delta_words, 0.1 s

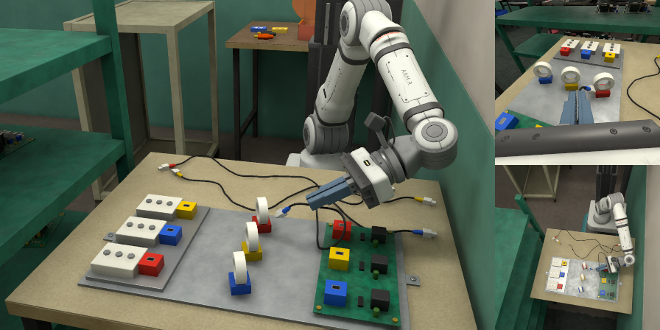R 114 421 695, -90 43 -12, -14 -3 99, 3. Base. Camera 519, 0 45 89, 100 0 0

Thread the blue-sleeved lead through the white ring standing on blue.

R left 9 down 9 near 52 tipnear 1 tipleft 2 close 3 B500500500
